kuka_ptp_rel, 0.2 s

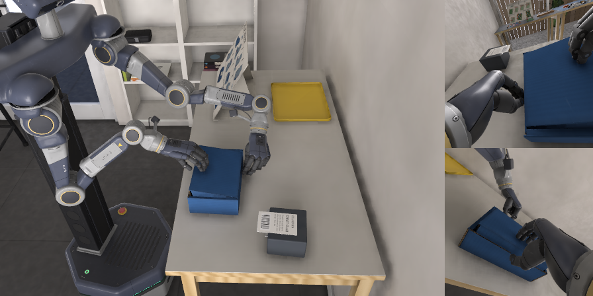R joints -32 2 1 120 -22 -66 21, 465 -48 894, 38 5 -92, 91 13 38, 43, tips 15 20 124, 20 76 125, 5 78 126, -13 77 121, -27 78 109. L joints -6 65 16 19 36 -83 -63, 624 13 842, -28 -28 -92, -43 89 -14, 0, tips 15 -41 124, 23 -50 125, 7 -50 125, -10 -41 61, -21 -40 55. Torso joints 549. Base. Camera 821 -925 1768, -22 73 -65, 97 25 -5

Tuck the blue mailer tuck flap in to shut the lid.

R: PTP_REL {A1 0.34, A2 0.99, A3 0.25, A4 -0.13, A5 2.26, A6 -4.46, A7 -1.14}
R: GRIP(42.1)
R: SET_thumb({thumb_x 0.0, thumb_y -1.4, thumb_z -0.1})
R: SET_index({index_x 1.1, index_y -1.1, index_z 0.0})
R: SET_middle({middle_x -0.3, middle_y -0.9, middle_z 0.3})
L: PTP_REL {A1 0.06, A2 0.15, A3 0.00, A4 -0.35, A5 0.00, A6 0.13, A7 -0.11}
